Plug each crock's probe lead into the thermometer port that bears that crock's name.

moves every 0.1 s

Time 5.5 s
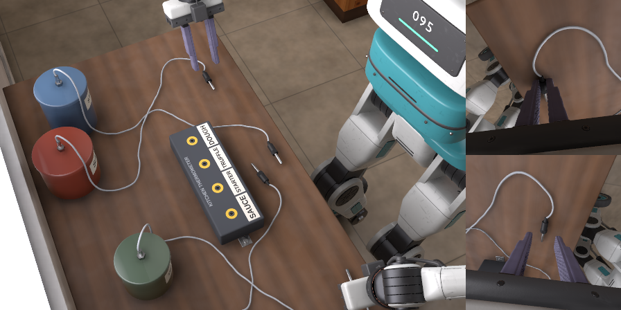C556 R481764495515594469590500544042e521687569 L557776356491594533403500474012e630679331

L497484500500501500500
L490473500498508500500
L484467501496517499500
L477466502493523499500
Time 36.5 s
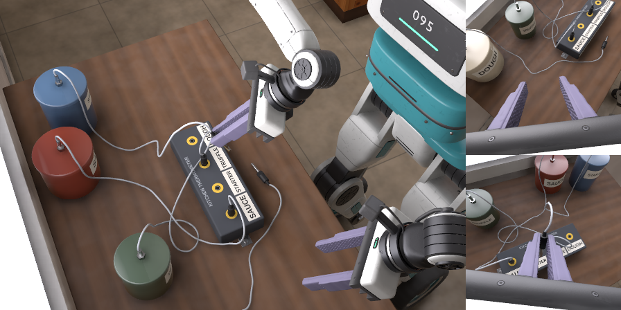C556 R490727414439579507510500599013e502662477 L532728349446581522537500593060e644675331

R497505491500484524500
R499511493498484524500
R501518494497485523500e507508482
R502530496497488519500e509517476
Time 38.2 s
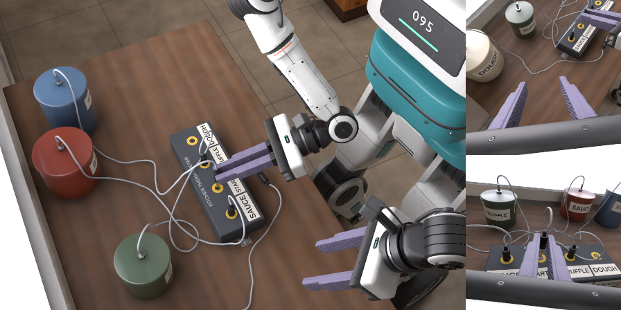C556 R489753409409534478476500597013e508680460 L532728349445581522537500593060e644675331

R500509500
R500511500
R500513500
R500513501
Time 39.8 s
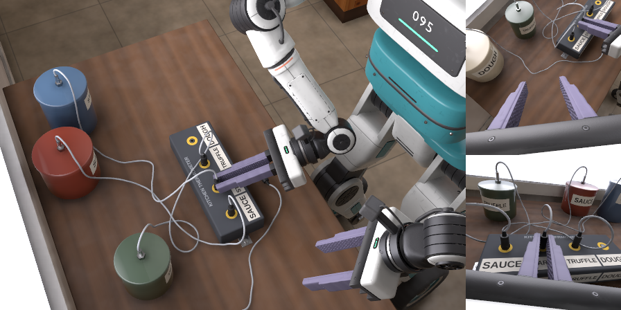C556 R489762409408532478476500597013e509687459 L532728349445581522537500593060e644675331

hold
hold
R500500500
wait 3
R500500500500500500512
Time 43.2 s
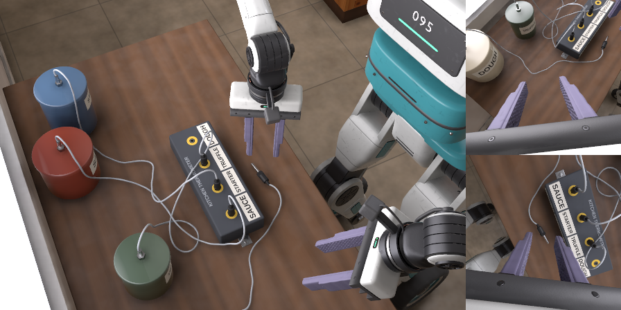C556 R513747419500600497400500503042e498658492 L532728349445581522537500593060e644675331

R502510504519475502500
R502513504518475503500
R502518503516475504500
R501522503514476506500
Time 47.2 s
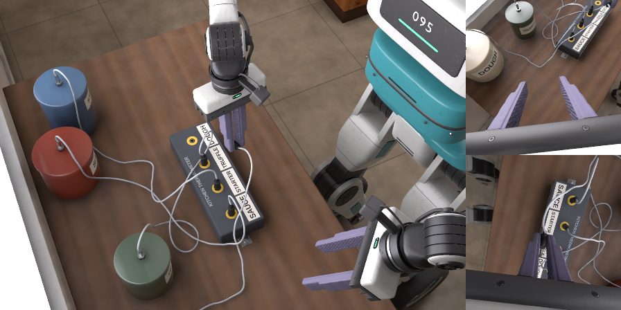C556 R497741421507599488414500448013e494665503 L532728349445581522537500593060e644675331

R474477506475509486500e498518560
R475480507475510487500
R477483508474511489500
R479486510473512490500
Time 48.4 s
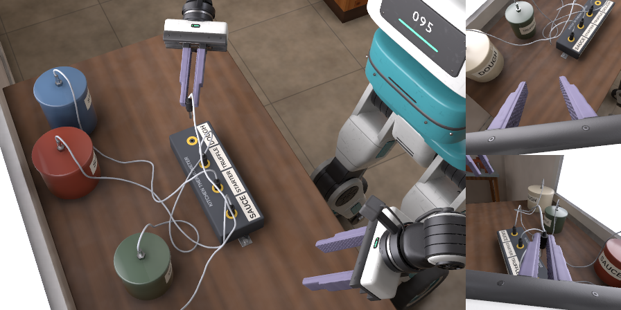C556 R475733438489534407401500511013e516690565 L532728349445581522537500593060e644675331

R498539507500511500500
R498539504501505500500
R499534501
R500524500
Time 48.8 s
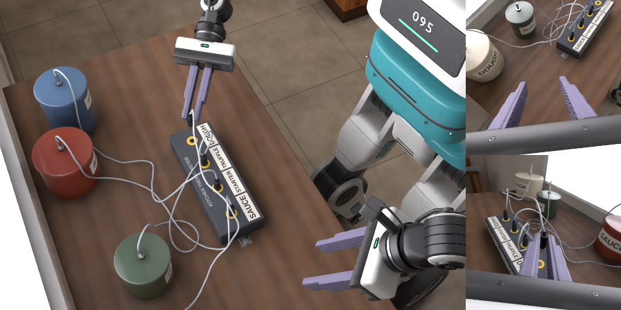C556 R474749440480534408402500521013e516696565 L532728349445581522537500593060e644675331

R500513500
R500505500
hold
hold
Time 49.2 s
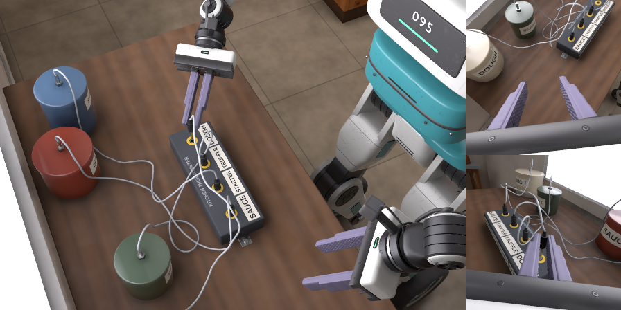C556 R474752440480534408402500521013e516698564 L532728349445581522537500593060e644675331

hold
R500502500
R500504499
R500505499
R500506499
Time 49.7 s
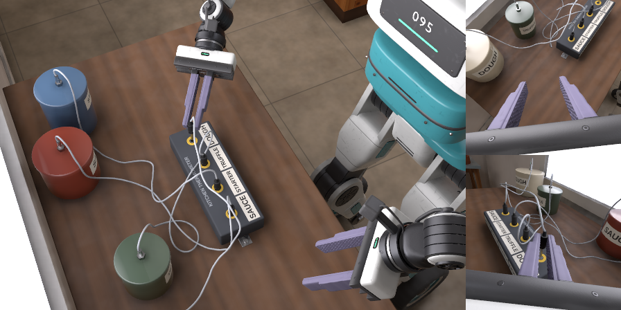C556 R474753439480534408402500521013e516699564 L532728349445581522537500593060e644675331

R500509500
R500511500
R500513500
R500513500
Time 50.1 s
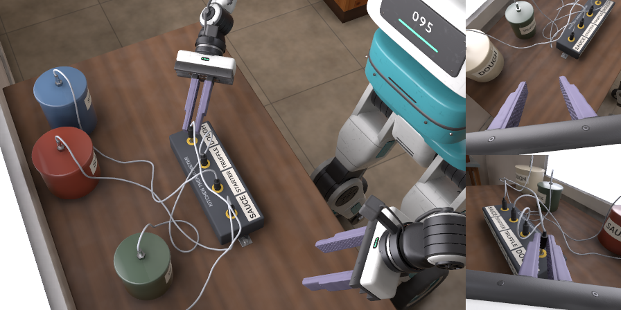C556 R474757439480534408402500521013e516702563 L532728349445581522537500593060e644675331

R500516501e500508497
R500517501e500508497
R501521501e500509497
R500525501e499509496
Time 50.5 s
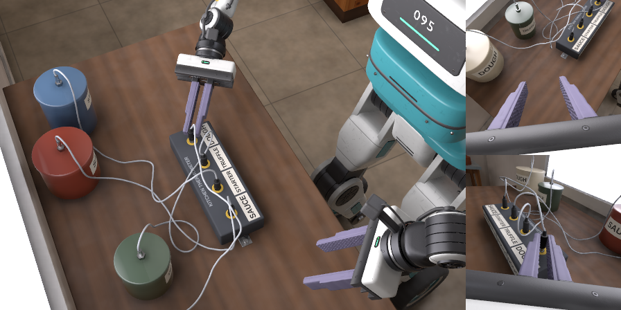C556 R474759439480531407402499521013e517706562 L532728349445581522537500593060e644675331

R500522500e499508496
R500518500e498503497
Re497501497
hold
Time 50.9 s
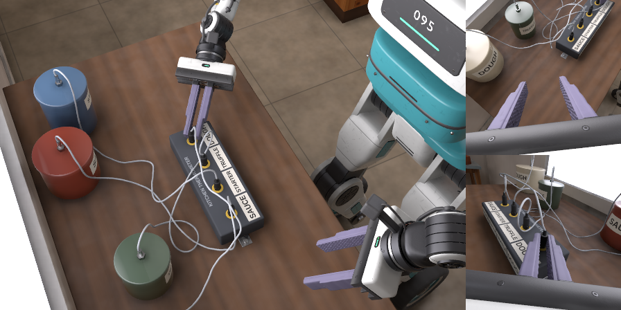C556 R474762439480531407402499521013e517707562 L532728349445581522537500593060e644675331

R500514500
R500511500
R500507500
R500502500503501499500
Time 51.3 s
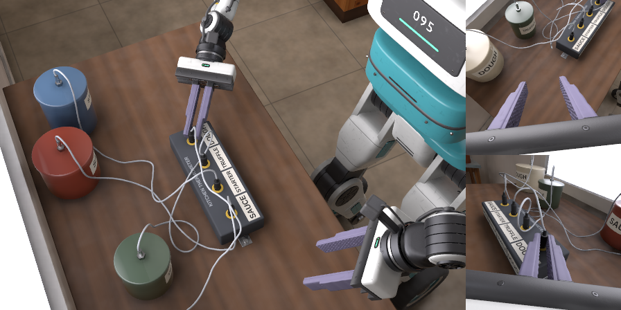C556 R474762439480532407402500521013e517706562 L532728349445581522537500593060e644675331

R500499499
R500498499
hold
hold
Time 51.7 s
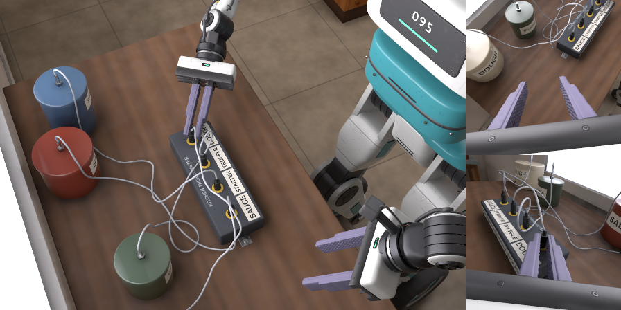C556 R474762439480535408402500522013e516705562 L532728349446581522537500593060e644675331

R500498499499500500513
hold
hold
hold
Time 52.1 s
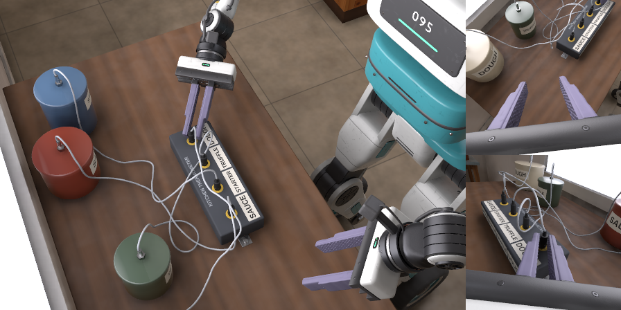C556 R474761439480534408402500522025e516705562 L532728349445581522537500593060e644675331

R500498500500500500500
hold
hold
hold
hold
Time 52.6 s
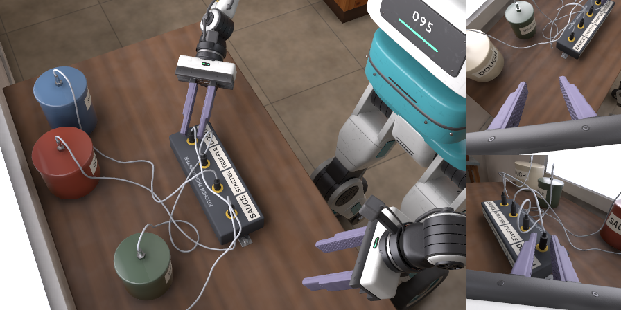C556 R474761439480534408402500522026e516705562 L532728349445581522537500593060e644675331

R501498505
R503494511
R505486519
R506478525
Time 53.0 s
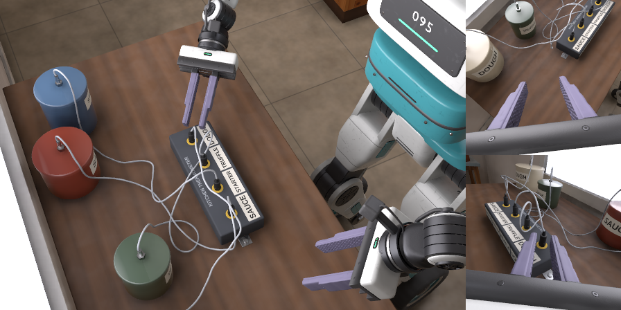C556 R476757445479534408402500522026e519700566 L532728349445581522537500593060e644675331

R506468526
R506461523
R505458518
R504459513499500500535
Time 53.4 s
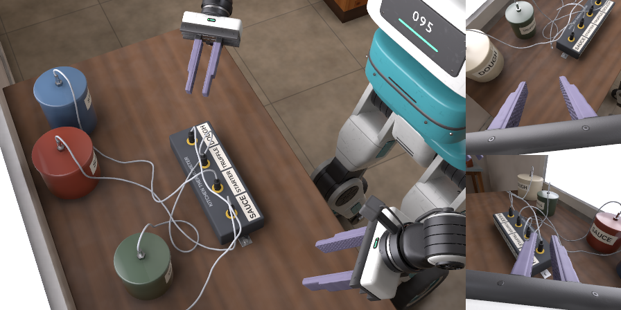C556 R478740455479534408402500522026e525681572 L532728349445581522537500593060e644675331

R503464509
R503471507e513477504
R502481506e510485503
R501489504e507491503
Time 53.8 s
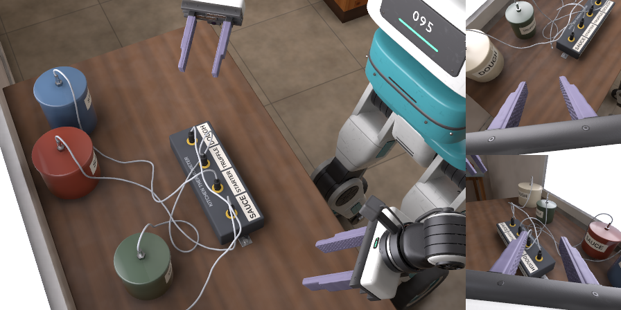C556 R479729458479534408402500522061e530670574 L532728349445581522537500593060e644675331

R500496502
R500499501
hold
hold
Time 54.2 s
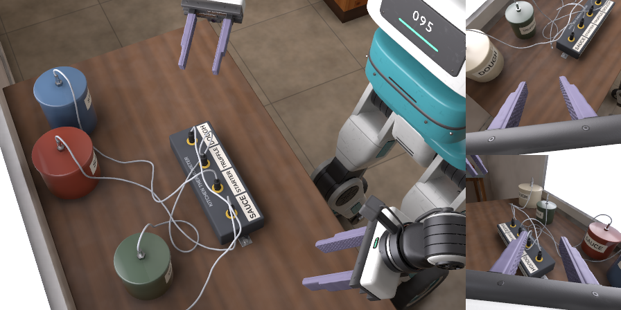C556 R479728458479534408402500522061e531669574 L532728349445581522537500593060e644675331

hold
hold
hold
hold
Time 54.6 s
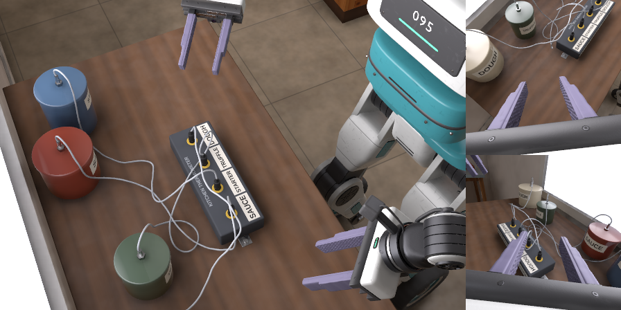C556 R479728458479534408402500522061e531669574 L532728349445581522537500593060e644675331

hold
hold
hold
hold
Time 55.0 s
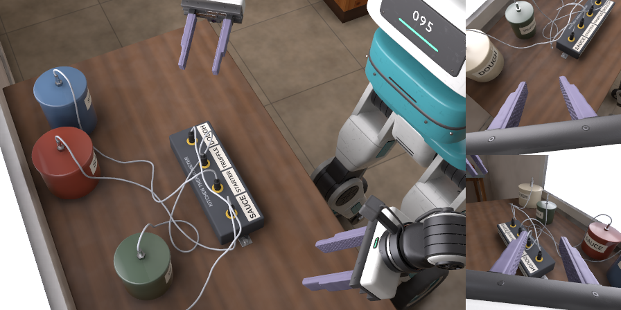C556 R479728458479534408402500522061e531669574 L532728349445581522537500593060e644675331

done
